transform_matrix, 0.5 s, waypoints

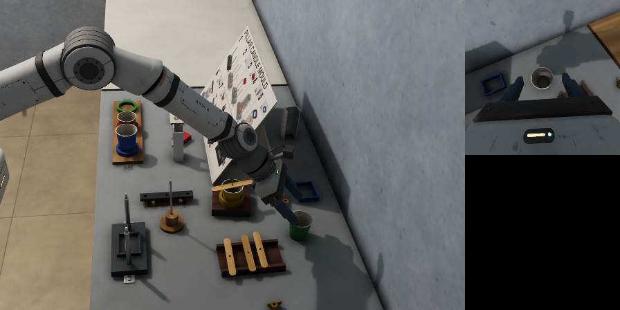R 865 17 896, 65 -18 -74, -27 -96 0, 80. Base. Camera 580 -945 1821, 10 78 -62, 99 -8 6
matrix: 0.712 -0.274 0.647 0.865 -0.203 -0.962 -0.184 0.017 0.672 0.000 -0.740 0.896; gripper: 0.080
base: 0.000 0.000 0.000

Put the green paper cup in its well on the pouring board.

matrix: 0.712 -0.283 0.643 0.887 -0.209 -0.959 -0.190 0.014 0.671 0.001 -0.742 0.856; gripper: 0.071
